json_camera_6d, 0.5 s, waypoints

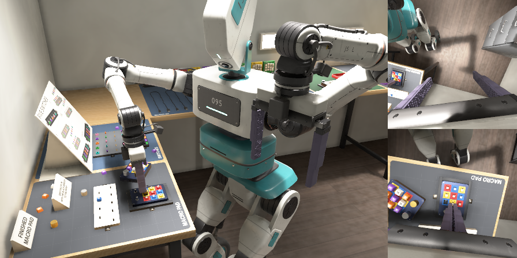R -173 199 1088, 9 92 39, 27 36 -89, 3. L 186 77 680, 1 90 43, 65 32 -69, 128. Base. Camera 1492, -1 -90 -43
{"right": {"position": [-0.173, 0.199, 1.088], "rotation": [0.958, -0.184, 0.219, 0.273, 0.358, -0.893], "gripper": 0.003}, "left": {"position": [0.186, 0.077, 0.680], "rotation": [0.763, -0.288, 0.580, 0.647, 0.324, -0.690], "gripper": 0.128}, "base": [0.000, 0.000, 0.000]}

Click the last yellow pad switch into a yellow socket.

{"right": {"position": [-0.178, 0.205, 1.092], "rotation": [0.958, -0.184, 0.219, 0.273, 0.358, -0.893], "gripper": 0.000}, "left": {"position": [0.185, 0.077, 0.680], "rotation": [0.763, -0.288, 0.579, 0.647, 0.324, -0.690], "gripper": 0.128}, "base": [0.000, 0.000, 0.000]}
